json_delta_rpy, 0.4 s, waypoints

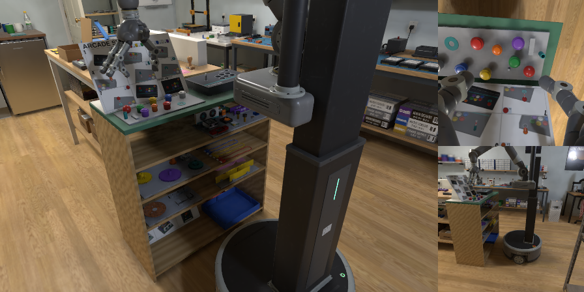R 530 322 1068, -1 -1 -100, -9 100 -1, 94, tips 0 -66 176, 30 125 157, 0 51 178, -30 125 157. Base. Camera -531 696 1335, 72 -50 -49, -58 -82 -2

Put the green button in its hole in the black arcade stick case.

{"arm": {"position": {"x": 18.4, "y": 9.2, "z": -65.0}, "rotation": {"roll": 0.4, "pitch": -0.3, "yaw": 3.0}, "grip": 0.41, "thumb": {"thumb_x": 0.0, "thumb_y": 14.9, "thumb_z": 0.0}, "index": {"index_x": 0.0, "index_y": -0.7, "index_z": 0.4}, "middle": {"middle_x": 0.0, "middle_y": -18.4, "middle_z": 0.1}, "ring": {"ring_x": 0.0, "ring_y": -0.6, "ring_z": 0.4}}, "base": {"forward": 0.2, "left": 0.0, "turn_left": 0.0}}
